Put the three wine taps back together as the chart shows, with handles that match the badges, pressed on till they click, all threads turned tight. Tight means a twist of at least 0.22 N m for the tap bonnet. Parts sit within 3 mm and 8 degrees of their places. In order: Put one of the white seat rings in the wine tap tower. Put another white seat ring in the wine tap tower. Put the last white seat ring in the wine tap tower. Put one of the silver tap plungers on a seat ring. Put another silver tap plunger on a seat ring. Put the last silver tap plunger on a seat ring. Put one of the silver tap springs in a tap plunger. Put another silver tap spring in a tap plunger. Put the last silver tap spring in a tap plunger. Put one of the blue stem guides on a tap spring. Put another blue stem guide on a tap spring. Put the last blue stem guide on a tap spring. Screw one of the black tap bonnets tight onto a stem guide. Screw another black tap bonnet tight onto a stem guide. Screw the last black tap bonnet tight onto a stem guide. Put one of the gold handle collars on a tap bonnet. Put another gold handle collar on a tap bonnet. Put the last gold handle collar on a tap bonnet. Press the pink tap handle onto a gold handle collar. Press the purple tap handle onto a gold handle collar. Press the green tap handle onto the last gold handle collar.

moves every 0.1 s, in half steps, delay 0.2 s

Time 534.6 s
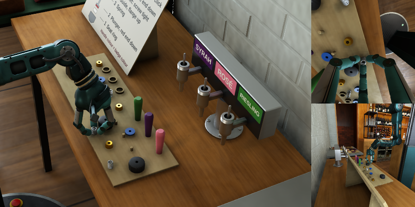C541 R468742503500600500407500537017t500483652i514508652m486508652e392681482

Ri497498498m503498498
Rt500504498i493496496m507496496
Rt500507496i490494494m511494494
hold
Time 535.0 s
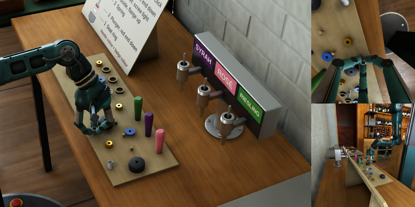C541 R468742503500600500407500537011t500486652i512507652m488507652e392681482

Rm509495495
hold
hold
R500472500
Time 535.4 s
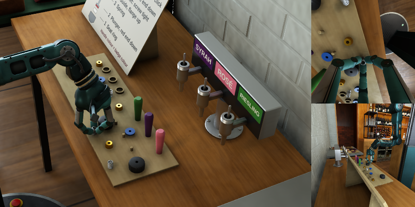C541 R468742503500600500407500537009t500487651i511506652m489506652e392681482

R504442502500502500500
R518420510500504500500
R535408518500508500500
R553408528498508501500
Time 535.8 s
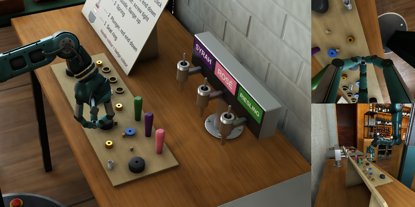C541 R470732504501600500408500538009t500487651i511506652m489506652e394681483

R565416532499508503500
R573424536501508502500
R577428539500508500500
R578432540500508500500
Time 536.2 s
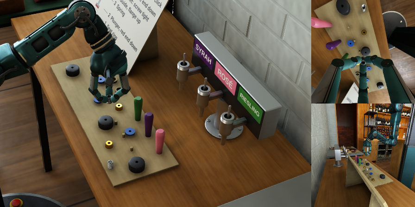C541 R483714511500600500410500544009t500487651i511506652m489506652e413683492

R579436542500508500500
R582440543500508500500
R585444543500508500500
R587446544500508500500
